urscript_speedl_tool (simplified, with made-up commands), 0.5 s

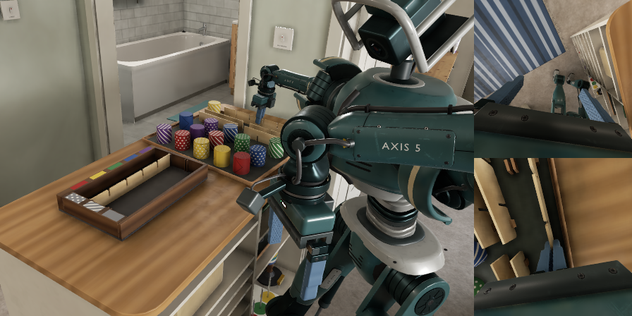R 128 620 1536, -12 99 8, 58 0 82, 3. L 104 406 455, 0 100 0, -31 0 95, 110. Base. Camera 659, 3 46 89, 100 -6 0

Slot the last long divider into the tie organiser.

right: speedl(in_tool([0.020, -0.047, -0.148, 0.02, 0.00, -0.13]), a=5)
right: rq_move(254)
left: speedl(in_tool([0.000, 0.000, 0.000, 0.00, 0.00, 0.00]), a=5)
left: rq_move(0)
set_base([0.000, 0.000, 0.000])
